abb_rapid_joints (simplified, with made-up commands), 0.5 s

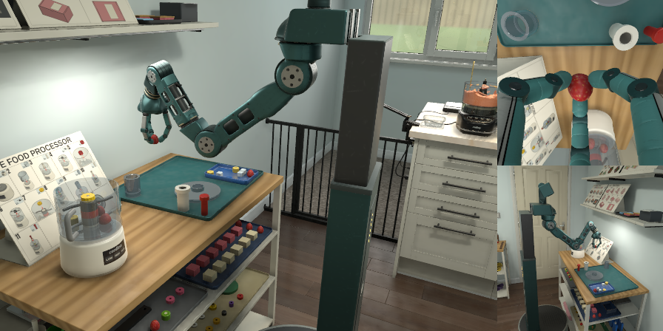R joints -5 43 105 -25 -111 -160, 567 -4 259, 0 0 -100, -84 54 0, 22, tips 0 -19 151, 17 10 152, -17 10 152. Torso joints 682. Base. Camera -258 1192 699, 35 -87 -35, -93 -38 2
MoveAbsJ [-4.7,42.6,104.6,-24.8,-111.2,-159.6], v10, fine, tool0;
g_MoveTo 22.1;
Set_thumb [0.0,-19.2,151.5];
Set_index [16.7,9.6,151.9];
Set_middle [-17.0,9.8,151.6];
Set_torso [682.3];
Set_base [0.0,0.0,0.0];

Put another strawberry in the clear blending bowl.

MoveAbsJ [-18.6,51.9,96.4,-20.8,-111.1,-162.9], v300, fine, tool0;
g_MoveTo 7.5;
Set_thumb [0.0,-9.9,147.1];
Set_index [3.3,1.8,144.9];
Set_middle [-4.2,2.9,145.5];
